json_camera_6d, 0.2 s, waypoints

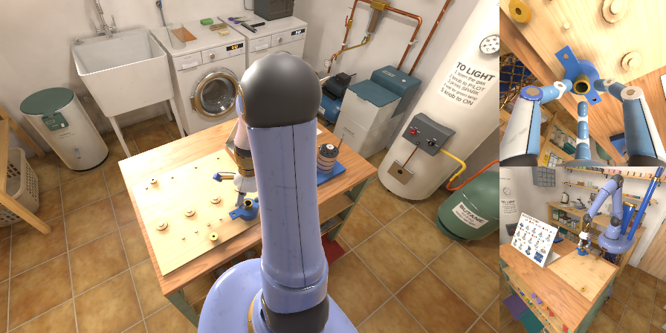R -5 107 799, -1 66 75, 48 -66 58, 39, tips 0 -27 147, 24 14 147, -24 14 146. Base. Head -29 49. Camera 755, 0 -66 -75
{"arm": {"position": [-0.005, 0.107, 0.799], "rotation": [-0.875, -0.369, 0.314, 0.484, -0.657, 0.578], "gripper": 0.039, "thumb": [0.000, -0.027, 0.147], "index": [0.024, 0.014, 0.147], "middle": [-0.024, 0.014, 0.146]}, "base": [0.000, 0.000, 0.000], "head": [-0.499, 0.849]}

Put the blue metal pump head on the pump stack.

{"arm": {"position": [-0.005, 0.117, 0.808], "rotation": [-0.875, -0.369, 0.314, 0.484, -0.657, 0.578], "gripper": 0.038, "thumb": [0.000, -0.027, 0.147], "index": [0.024, 0.014, 0.147], "middle": [-0.024, 0.014, 0.146]}, "base": [0.000, 0.000, 0.000], "head": [-0.499, 0.849]}
